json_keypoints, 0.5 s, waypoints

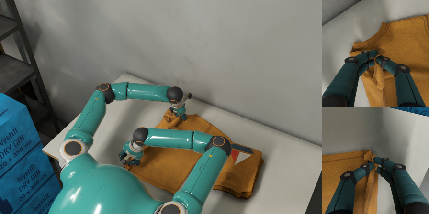R 299 173 45, -5 41 -91, -12 90 41, 0, tips 0 -10 145, 12 3 147, -12 1 146. L 651 136 59, 37 15 -92, -28 -92 -27, 0, tips 0 9 145, 12 -3 146, -12 -4 146. Camera -362 -589 1327, 55 46 -70, 60 -80 -5
{"right": {"points": [305.8, 124.1, 153.8, 300.7, 164.2, 40.4, 298.3, 182.3, 48.7], "thumb": [0.0, -9.5, 144.9], "index": [11.5, 3.3, 146.7], "middle": [-11.5, 1.0, 146.2]}, "left": {"points": [606.7, 117.7, 169.0, 648.5, 126.6, 56.4, 654.1, 145.1, 61.7], "thumb": [0.0, 8.9, 144.5], "index": [11.5, -3.0, 146.0], "middle": [-11.5, -3.6, 145.7]}}

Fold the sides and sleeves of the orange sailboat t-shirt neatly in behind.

{"right": {"points": [305.5, 123.2, 151.8, 300.4, 163.4, 38.4, 298.0, 181.5, 46.7], "thumb": [0.0, 19.3, 127.5], "index": [11.5, -19.2, 133.1], "middle": [-11.5, -21.3, 133.1]}, "left": {"points": [609.3, 112.8, 166.7, 648.3, 124.2, 53.4, 654.0, 142.6, 58.9], "thumb": [0.0, -18.7, 127.7], "index": [11.5, 19.9, 133.0], "middle": [-11.5, 18.2, 133.5]}}
